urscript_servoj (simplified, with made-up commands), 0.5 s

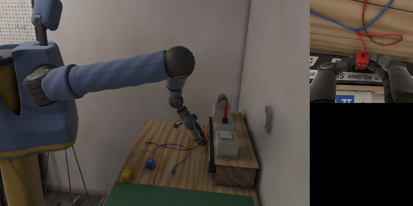R joints 107 27 -121 113 -69 -27 101, 820 -143 67, 52 -14 -84, 30 95 2, 28, tips 0 -25 175, 15 27 177, -15 25 178. Torso joints 692. Base. Camera 276 -1397 764, 21 92 -34, 98 -22 1
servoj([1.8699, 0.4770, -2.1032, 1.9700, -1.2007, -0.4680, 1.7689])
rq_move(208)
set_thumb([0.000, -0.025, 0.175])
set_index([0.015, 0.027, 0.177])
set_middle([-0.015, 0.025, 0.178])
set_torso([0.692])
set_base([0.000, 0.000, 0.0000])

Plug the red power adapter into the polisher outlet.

servoj([1.8733, 0.4753, -2.1156, 1.9591, -1.1839, -0.4670, 1.7582])
rq_move(234)
set_thumb([0.000, 0.006, 0.162])
set_index([0.015, 0.006, 0.170])
set_middle([-0.015, -0.006, 0.164])
set_torso([0.693])
set_base([0.000, 0.000, -0.0005])
